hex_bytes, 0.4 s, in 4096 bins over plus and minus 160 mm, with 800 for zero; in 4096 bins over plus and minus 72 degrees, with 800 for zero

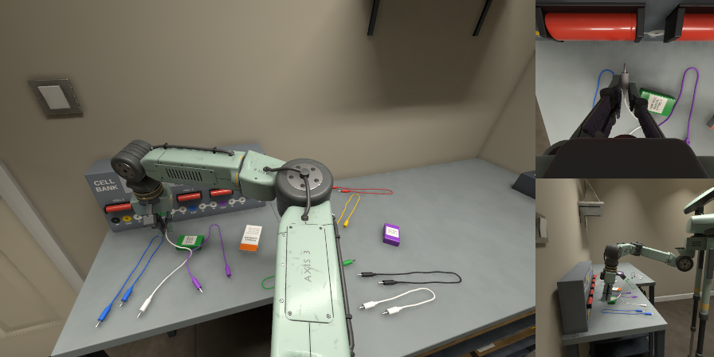R -297 461 478, -6 98 20, 96 0 26, 10. Base. Camera 519, 0 53 85, 100 0 0

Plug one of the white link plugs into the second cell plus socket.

800800800800800800FFF800800800
